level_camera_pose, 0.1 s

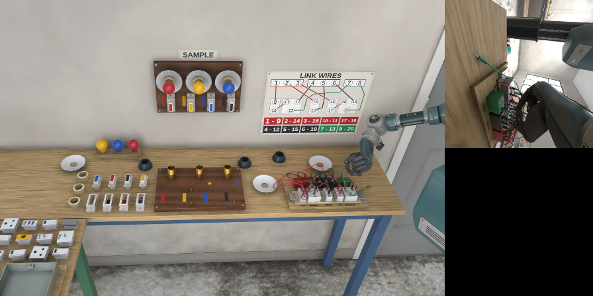R 503 979 1101, -81 56 -19, 23 0 -97, 0, tips 15 39 107, 19 53 110, 7 46 62, -10 43 56, -22 42 50. Base. Camera 1916, 2 63 78, 100 -3 0
R626745525419556481523500403000t500500500i500500500m500500500r500500500l500500500 B500500500

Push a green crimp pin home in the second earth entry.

R626745525419555481523500403000t505515491i504485489
